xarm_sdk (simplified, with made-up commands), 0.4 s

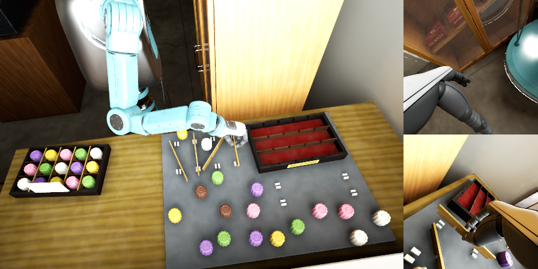R 300 -528 878, 5 -1 -100, 98 -20 5, 0, tips 15 39 125, 21 55 126, 4 54 126. L 40 350 493, -34 0 -94, -94 0 34, 96, tips 15 12 123, 21 -106 124, 4 -106 125. Base. Camera 78 -991 1642, 13 57 -81, 95 -31 -6
right.set_servo_cartesian([300.1, -527.6, 878.0, 177.2, 0.1, 78.7])
right.set_gripper_position(2)
right.move_thumb(15.3, 39.1, 124.5)
right.move_index(21.4, 54.5, 125.8)
right.move_middle(4.2, 54.1, 125.7)
left.set_servo_cartesian([40.4, 350.3, 493.3, 160.0, 0.1, -89.8])
left.set_gripper_position(850)
left.move_thumb(15.2, 12.0, 123.1)
left.move_index(21.2, -105.7, 124.2)
left.move_middle(4.1, -106.2, 125.3)
base.move(0.0, 0.0, 0.0)

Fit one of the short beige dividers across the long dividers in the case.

right.set_servo_cartesian([377.5, -545.6, 907.9, 177.2, 0.0, 79.4])
right.set_gripper_position(0)
right.move_thumb(15.3, 45.1, 122.5)
right.move_index(21.2, 51.1, 124.7)
right.move_middle(4.1, 51.7, 124.4)
base.move(0.1, -0.2, 0.0)
